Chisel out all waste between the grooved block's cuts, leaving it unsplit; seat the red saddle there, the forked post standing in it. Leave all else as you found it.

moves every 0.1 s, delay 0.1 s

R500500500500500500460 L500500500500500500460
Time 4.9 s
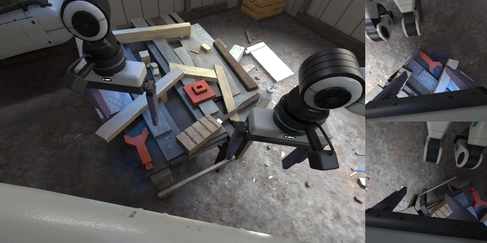C555 R547605295500600500402500518128e616548267 L465597322500600500402500518128e393539303 E510555

R507495502502497497460 L496495504502496500460
R517488506505492493460 L491487510505490501460
R523483509507489490460 L487482514506486501500
R525482510508489489472e504478499 L486481516507485501460
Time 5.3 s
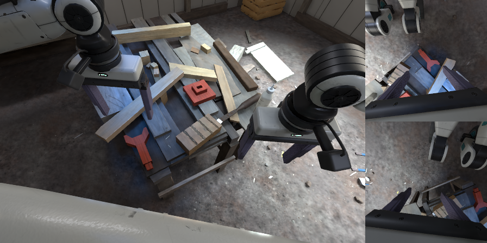C555 R552602297507600505401506511087e617546266 L463593325499600505400499509100e392538302 E510555

R525481510508489489500e506471497 L486481516507485501480
R525481510508489489500e508470494 L486481515507486502500
R524481510507488489500e506475494 L485480515507485502500
R524481510507488489500e505483492 L485480515507485502500
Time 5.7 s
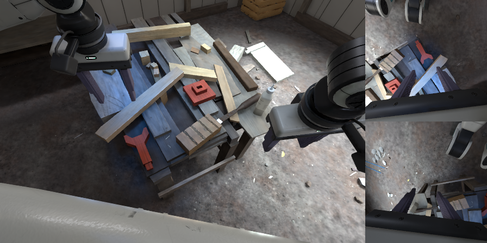C555 R563594301521596519403522496070e620535265 L457585332496599514401498486070e390535300 E510555

R524481510507489489500e507488490 L486481515507485501500
R524481510508489489500e507482487 L486481515507485501500
R523480510508489488500e508481485 L485481515507486501500e497485499
R523480510508489489500e509488483 L485481515507486502500e498480497
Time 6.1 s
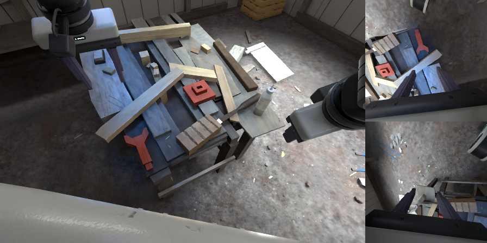C555 R573585305532588534410539482070e623527260 L450576339490597523407499464070e389531299 E510555

R517485507505492492500 L489485511505489501500e500483498
R508494503502496496500 L495494505502495501500e499494499
hold
hold
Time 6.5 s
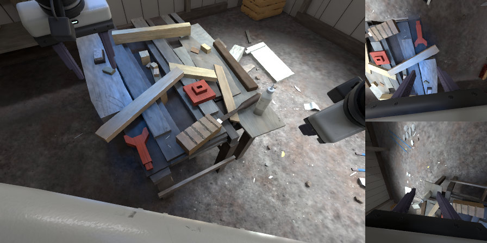C555 R579580307536583543416549476070e626524254 L447571343485595527412500452070e388525298 E510555

hold
E500494
E500481
E500472
E500476
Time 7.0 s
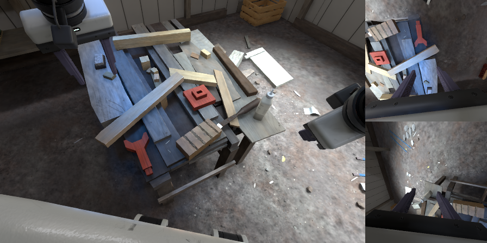C552 R579581307536583543416549476070e626525254 L447572342485595527412500452070e388525298 E510553

hold
hold
hold
hold
hold
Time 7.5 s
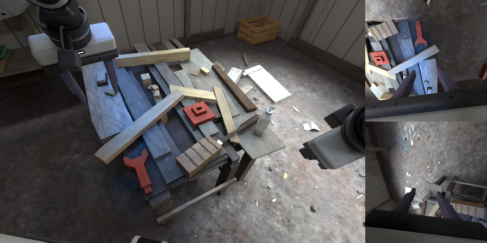C549 R579582306536583543416549477070e626526253 L447573341485595527412500453070e388527297 E510549

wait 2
B500500496
B500500487
B500500477
L501499500 B500500468
R501500499 B500500459
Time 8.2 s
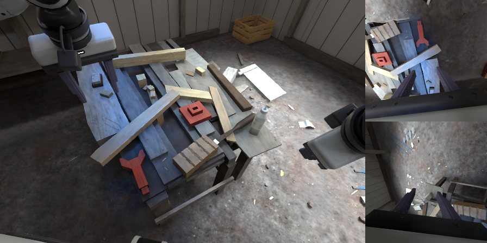C549 R579582306536583543416549477070e626526253 L447573341485595527412500453070e388527297 E510549

L501500500 B500500450
R500500499500501500500 B500500443
R500500500 L501500500 B500500437
B500500431
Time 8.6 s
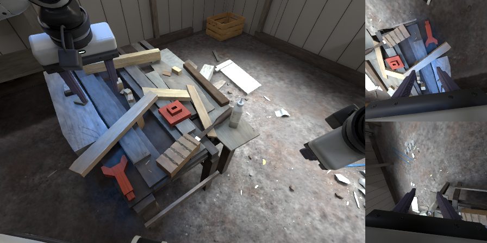C549 R579582305537583543416549477070e626526253 L447573341485595527412500453070e389527297 E510549

B500500426
B500500423
B500500421
R500500499 B500500419
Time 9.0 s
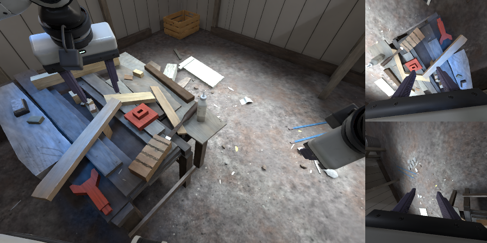C549 R579582305537583543416549477070e626526253 L447573341485595527412500452070e389527297 E510549

B500500419
B500500421
B500500424
B500500428
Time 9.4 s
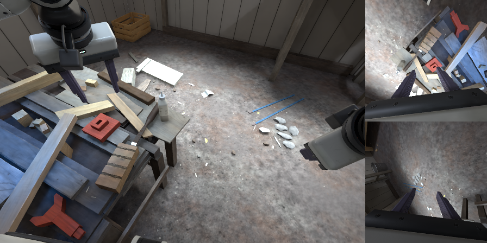C549 R579582305537583543416549477070e626526253 L447573341485595527412499452070e389527297 E510549

B500500432
B500500438
B500500445
R500500501 B500500454
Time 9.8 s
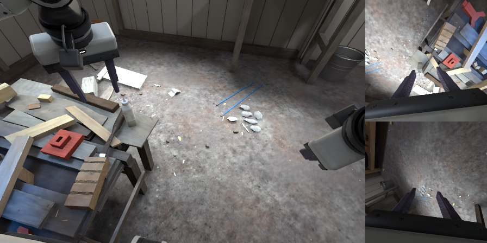C549 R579582305537583543416549477070e626526253 L447573341485595527412499452070e389527297 E510549

B500500462
L499500500 B500500471
B500500480
R499500500 B500500490
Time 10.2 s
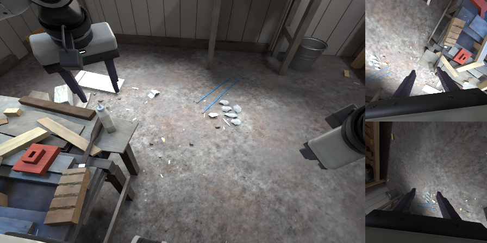C549 R579582305537583543416549477070e626526253 L447573341485595527412499452070e389527297 E510549

L499500500 B502500497
B508500500
R500500501 B517500500
R500501501500499500500 B526500500
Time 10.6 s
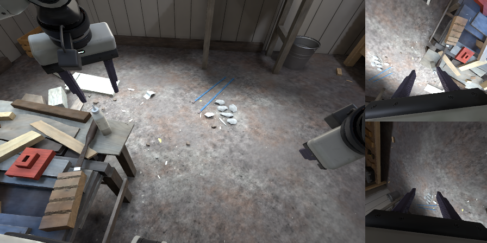C548 R579582306537583543416549477070e626526254 L447573341485595527412500452070e389527298 E510549

L500501500 B533500500
B540500500
B547500500
B553500500
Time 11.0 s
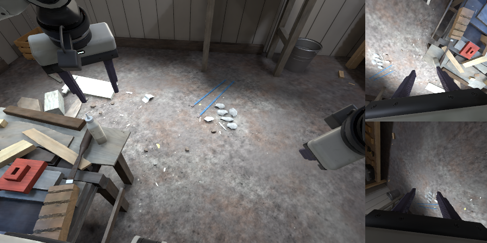C548 R579582306536583543416549477070e626526253 L447573341485595527412500453070e388527297 E510549

B558500500
B562500499
B566500499
B569500500
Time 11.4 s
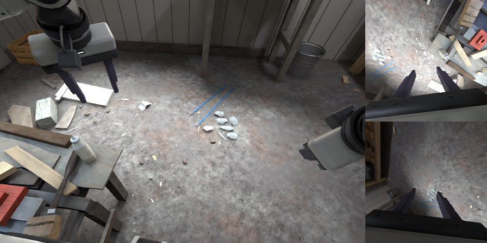C548 R579582306536583543416549477070e626526253 L447573341485595527412500453070e388527297 E510549

B570500500
B570500500
B570500500
B569500500
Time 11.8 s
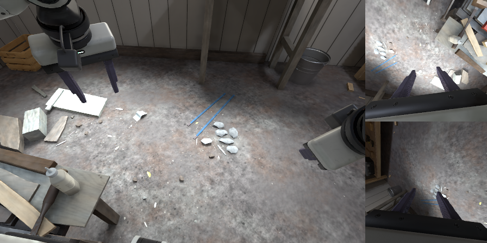C549 R579582306536583543416549477070e626526253 L447573341485595527412500453070e388527297 E510549

B566500500
B563500500
B558500500
B553500499
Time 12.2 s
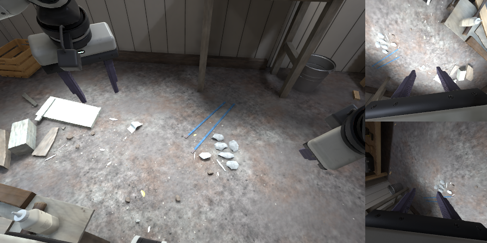C549 R579582306536583543416549477070e626526253 L447573341485595527412500453070e388527297 E510549

B547500499
B541500500
B533500500
B525500500
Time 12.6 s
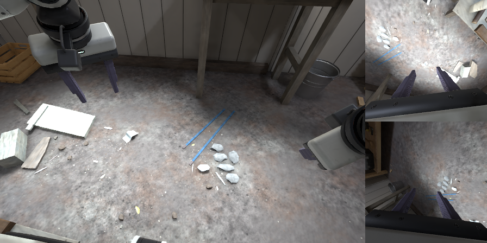C549 R579582306536583543416549477070e626526253 L447573341485595527412500452070e388527297 E510549

B518500500
B510500500
B503500503
B499500510
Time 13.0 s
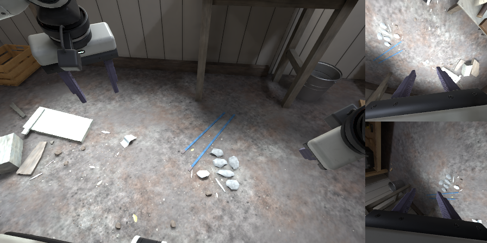C549 R579582305536583543416549477070e626526252 L447573341485595527412500452070e388527297 E510549

B499500521
B500500532
R499500501 L499500500 B501500542
B501500551
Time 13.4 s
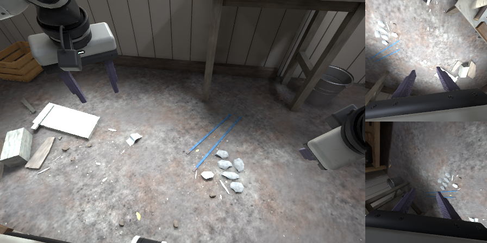C549 R579582306536583543416549477070e626526253 L447573341485595527412500453070e388527297 E510549

B500500560
B500500567
L499500500 B500500572
B500500575
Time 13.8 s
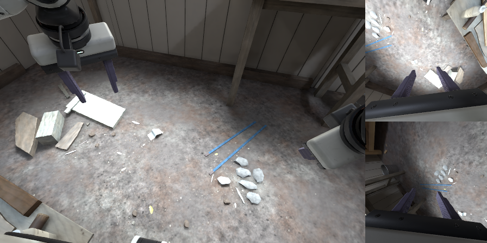C549 R579582306536583543416549477070e626526253 L447573341485595527412500453070e388527297 E510549

B500500578
R499499500 B500500579
L500500499500499500500 B500500577
R500500500 B500500574
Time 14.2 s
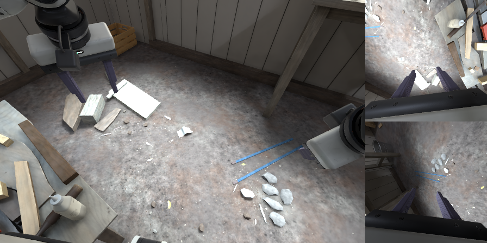C549 R579582306536583543416549477070e625526253 L446573341485595527412500453070e388527296 E510549

L500500500500500500500 B500500571
B500500565
B500500558
L501500500 B500500550
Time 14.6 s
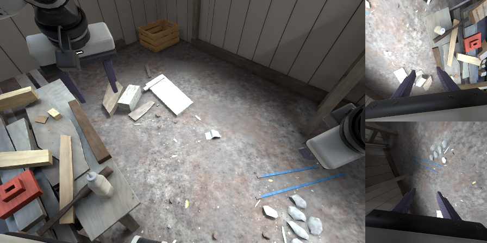C549 R579582306536583543416549477070e626526253 L446573341485595527412500452070e388527296 E510549

B500500540
B500500530
R501500500 B500500519
L501500500 B500500508
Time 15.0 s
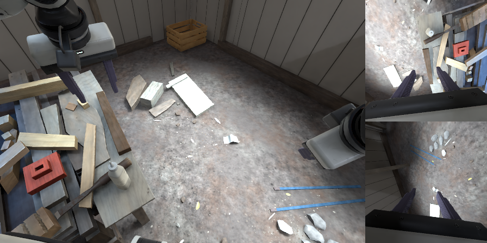C549 R579582306536583543416549477070e625526253 L447573341485595527412500452070e388527297 E510549

R501500499 L501500501
hold
L500500500
hold
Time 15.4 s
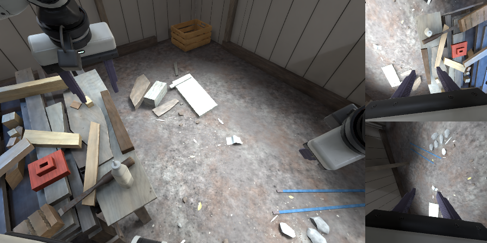C549 R579582306536583543416549477070e626526253 L447573341485595527412500452070e388527297 E510549

hold
R496503507503495496500 L492516514
R493506513506491491500 L485531528
R490507516507489489500 L481538533
R490506516508489490500 L482537533
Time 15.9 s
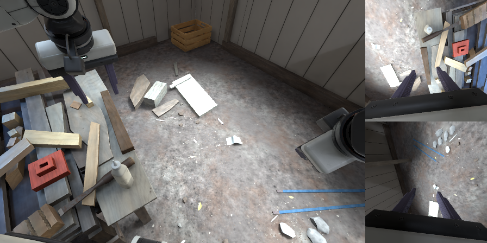C549 R578583308538578549421555473070e624527256 L444580347485595527412500452070e387530296 E510549

R490506516508489490500 L481537534
R490506516507489490500 L481538534
R490506515507489490500 L482537533
R490506515507489490500 L482537533e506509505
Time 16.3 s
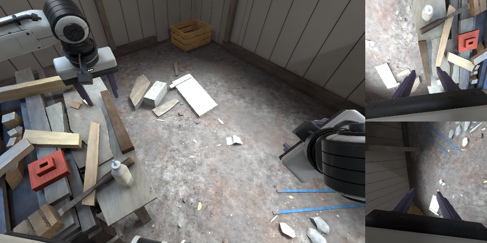C549 R574586315541567562434568469070e619530263 L437594359485595526412500452070e387536296 E510549

R489505515508489490500 L482537534
R489505516508489490500 L481537534
R489506515507489489500e491502512 L482537534
R489506515507489489500 L482537534
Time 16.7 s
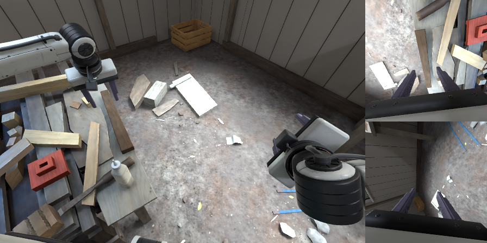C549 R569588322538552577453582468070e615533269 L428612375485595526412500452070e391541299 E510549

R488506515507488490500 L482537533
R489506513506489491500 L483535531
R493503508504493494500 L490521520
L496507508
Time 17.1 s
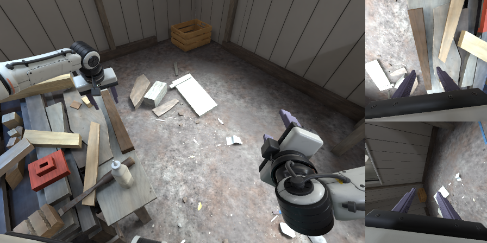C549 R564591329532538587472591470070e611534273 L421628389485595526412500452070e401548304 E510549

hold
hold
L500500500
hold
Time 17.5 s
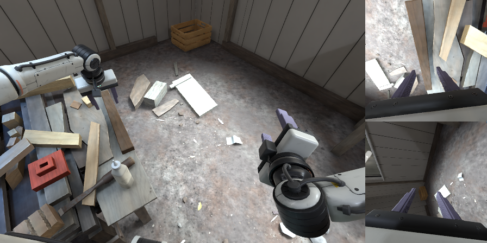C549 R563591329531536588475592471070e610535273 L420630391485595527412500452070e402549305 E510549

L501511500
L504532501
L505544502500501500500
L504541502
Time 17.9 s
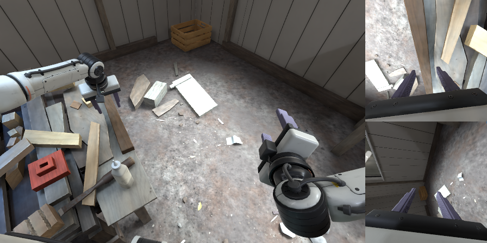C549 R563591329531536588475592471070e610534273 L421639391485595527412500452070e404552305 E510549

L502532501
L501526500
L501518500
L500508500
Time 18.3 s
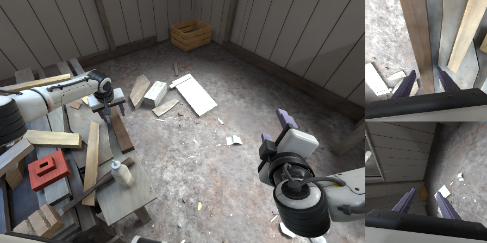C549 R563591329531536588475592471070e610534273 L421652392485595527412500453070e411560306 E510549

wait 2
L500500500500500500460
L500500500500500500460
L500500500500500500460
hold
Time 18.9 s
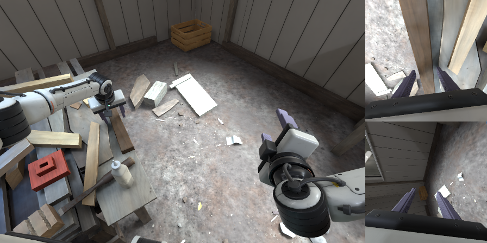C549 R563591329531536588475592471070e610534273 L421653392485595527412500453069e413561306 E510549

L500500500500500500460
L500500500500500500490
L500500500500500500490
L500500500500500500490
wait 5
R495503507504495495500 L500488500e493490501
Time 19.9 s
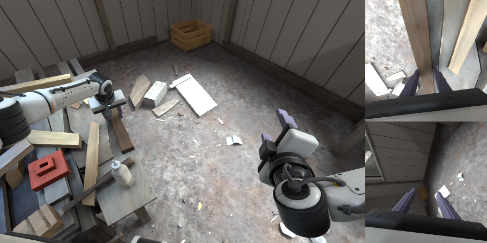C549 R563591329531536588475592471070e610534273 L421653392485595527412500453046e412561306 E510549

R489506514507490490500e495515503 L501475500
R486508516508487489500e500524497 L504465500500499500500
R486507516509487489500e503525494 L509461497500498500500
R485507516509487488500e505522493 L519460493500496499500
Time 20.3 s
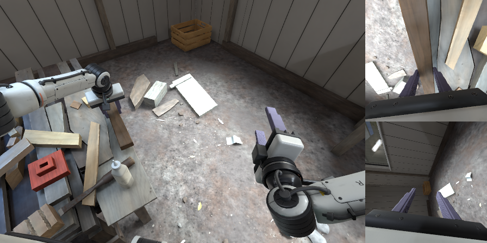C549 R559594335521524595491597478070e610540274 L423643391485595527412500452046e408556306 E510549

R485507515508487488500e504520492 L529460488499494498500
R485507515508487488500e505519491 L536461486499493498500
R485507515509487488500e505519490 L537461485499492498500
R485507514509487488500e504518490 L538462485499492498500
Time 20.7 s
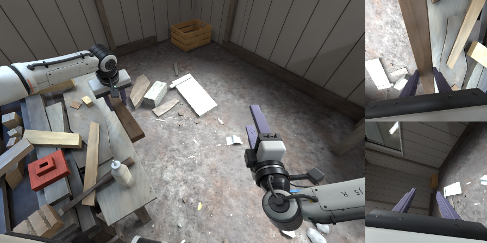C549 R552597342506509599513599490070e611549271 L435627386485596524417501444046e405548307 E510549

R486507513508487489500e504515490 L539463485499491498500
R492505508504492493500e504508493 L542468483499489497500
R498502503 L544474482499487497500
R500499500500499500500 L544483481498485497500
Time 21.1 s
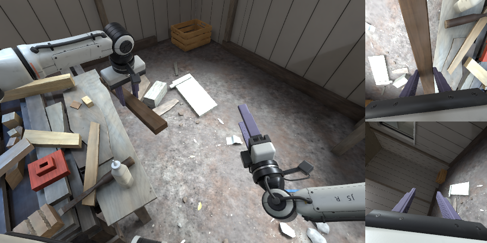C549 R548600346493500600526597502070e612555267 L449614379484597521426502433046e410543310 E510549

R500500500 L544491482498483496500
L541497482498482496500
L540499483498482496500
L540499483498483496500e525501505
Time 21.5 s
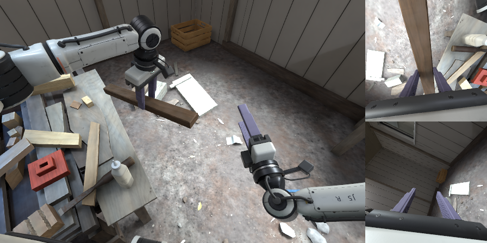C549 R548600346492500600526596502070e612555267 L470610370485598513449503414046e421543313 E510549

L541498483499483495500e525500505
L540498483499483496500e525502503
L540498482498483496500e526503502
L541499483498483496500e525503500
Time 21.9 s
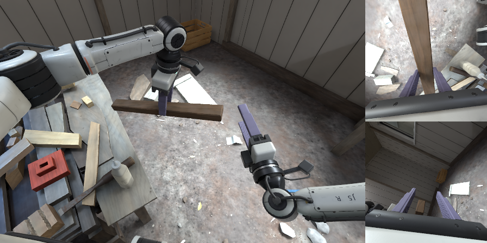C549 R548600347492500600526596502070e612555267 L487610362488599506474503403046e432544315 E510549

L541499483499483495500e526503501
L540499483499483496500e525503499
L537499484499484496500e524502499
L524498490499490497500
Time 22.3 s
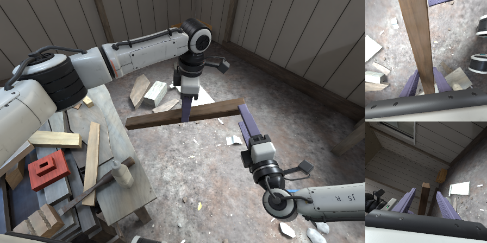C549 R548600347492500600526597502070e612555267 L505610355493600501501501400046e444545315 E510549

hold
hold
hold
R499499518e498507499
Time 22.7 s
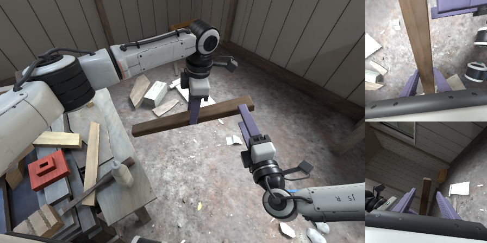C549 R548600347492500600526597502070e612555267 L509610353495600500507500400046e448546315 E510549

R497499536
R497500543
R496499543 L500498500500499500500
R496500541
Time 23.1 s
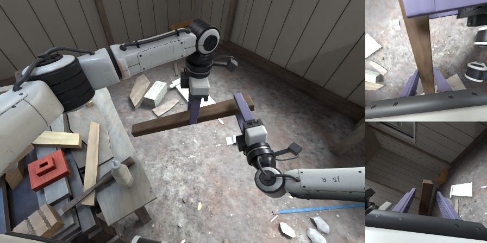C549 R547600361492500600526596502070e610557269 L509610353495600500507500400046e448546315 E510549

R497500537499501500500e483498515
R498500529e487495512
R498500521
R499500511
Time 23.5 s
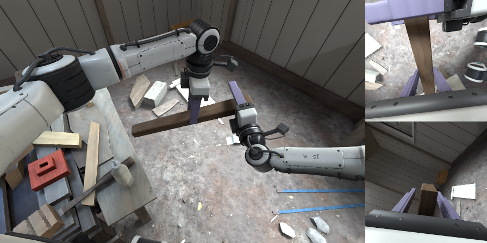C549 R546600376493500600526597501070e603556275 L509610353495600500508500400046e448546315 E510549

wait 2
R500499500500500500460
R500499500500500500460
R500500500500500500460
hold
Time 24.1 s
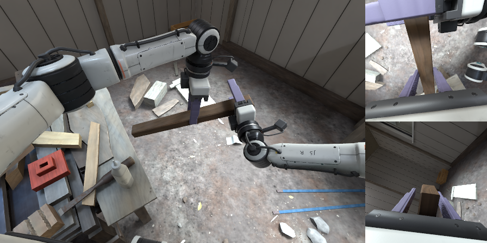C549 R545600378493501600526597501070e602556276 L509610353495600500508500400046e448546315 E510549

R500500500500500500460
R500500500500500500466
hold
hold
hold
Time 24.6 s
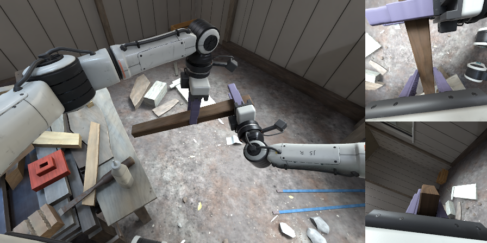C549 R545600378493500600526597501030e602556276 L509610353495600499508500400046e448546315 E510549

hold
L500500500500500500524
hold
R500499500 L500499500
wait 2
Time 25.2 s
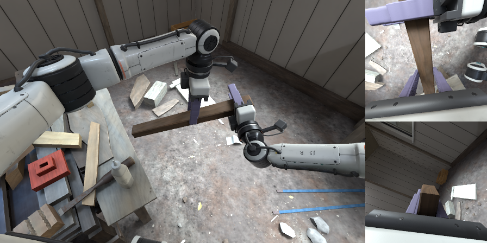C549 R546600378493501600527596501030e602556276 L509610353495600499508500400056e448546315 E510549

hold
hold
hold
L501488500
L502466500
